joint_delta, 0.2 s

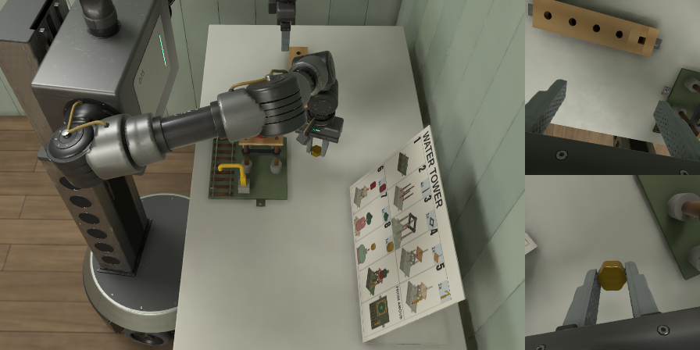R joints 103 -14 -120 78 -60 19 -76, 511 59 848, 1 0 -100, -98 19 -1, 28. L joints 133 50 -123 135 -73 20 -2, 390 330 992, 0 0 -100, 14 -99 0, 95. Torso joints 675. Base. Camera 504 -835 1989, -9 57 -82, 99 15 0

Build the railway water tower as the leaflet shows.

R575513509567517545345472 B500500500
